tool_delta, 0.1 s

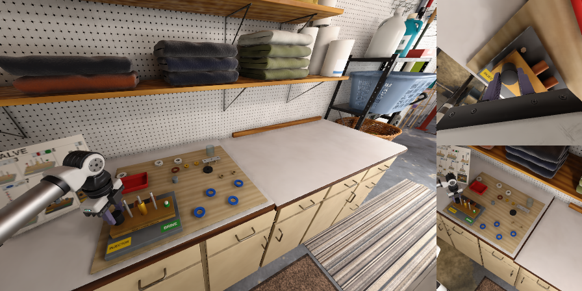R -352 461 309, 0 100 0, 6 0 100, 35. Base. Camera 556, 0 51 86, 100 0 0

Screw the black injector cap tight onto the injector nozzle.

R500500500500500502515 B500500500
